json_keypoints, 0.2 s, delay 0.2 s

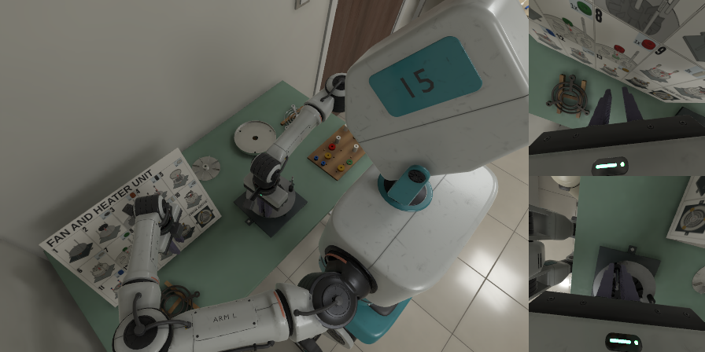R 354 91 902, 0 0 -100, 100 9 0, 14. L 459 363 910, 0 0 -100, 56 -83 0, 26. Camera 59 388 1809, 37 -37 -85, -71 -71 0
{"right": {"points": [353.7, 90.8, 1022.0, 336.5, 89.1, 902.0, 370.8, 92.2, 902.0]}, "left": {"points": [459.2, 362.9, 1030.0, 472.0, 344.0, 909.9, 446.2, 382.1, 910.0]}}

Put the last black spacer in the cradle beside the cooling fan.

{"right": {"points": [353.6, 90.8, 1021.9, 329.0, 88.4, 901.9, 378.2, 92.9, 901.9]}, "left": {"points": [459.5, 363.1, 1029.8, 472.2, 344.2, 909.8, 446.4, 382.2, 909.8]}}
